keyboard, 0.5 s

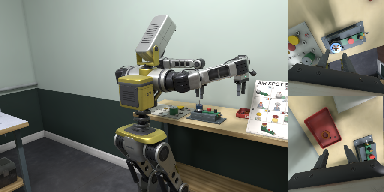R 594 383 1514, 0 100 0, -73 0 -69, 50. L 335 392 1535, 0 100 0, 29 0 -96, 40. Base. Camera 536, -1 23 97, 100 6 0

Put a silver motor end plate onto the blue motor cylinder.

L> a23 r1 w10 e6
